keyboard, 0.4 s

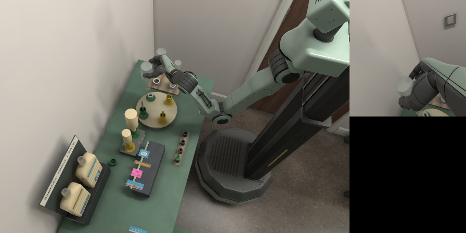R -76 1030 794, -80 58 15, 18 -1 98, 31, tips 19 21 148, 19 89 150, 8 53 77, -14 51 68. Base. Camera 1361, 4 88 47, 100 -5 0

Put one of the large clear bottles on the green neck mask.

> a19 r18 s68 q6 x15
